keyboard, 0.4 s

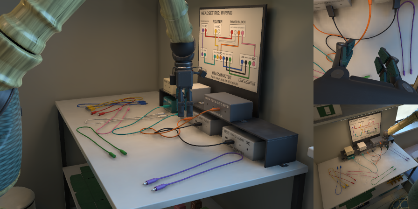R 98 327 1156, 3 100 1, 2 1 -100, 66. Camera 464, 0 26 97, 100 1 0

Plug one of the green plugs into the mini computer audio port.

> a92 f23 s23 e22 l1
